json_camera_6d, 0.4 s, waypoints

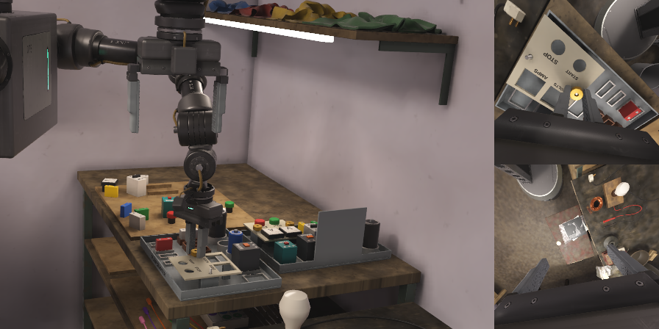R -103 -59 926, -6 97 25, 95 -2 31, 110. L -118 197 1467, -7 97 25, -77 -21 60, 23. Camera 628, 7 -97 -25
{"right": {"position": [-0.103, -0.059, 0.926], "rotation": [-0.300, -0.257, 0.919, 0.952, -0.016, 0.306], "gripper": 0.110}, "left": {"position": [-0.118, 0.197, 1.467], "rotation": [-0.629, 0.150, -0.763, -0.774, -0.211, 0.597], "gripper": 0.023}}

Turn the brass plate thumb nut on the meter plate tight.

{"right": {"position": [-0.103, -0.060, 0.926], "rotation": [-0.301, -0.256, 0.919, 0.952, -0.017, 0.307], "gripper": 0.110}, "left": {"position": [-0.118, 0.196, 1.467], "rotation": [-0.913, 0.039, -0.405, -0.401, -0.258, 0.879], "gripper": 0.034}}
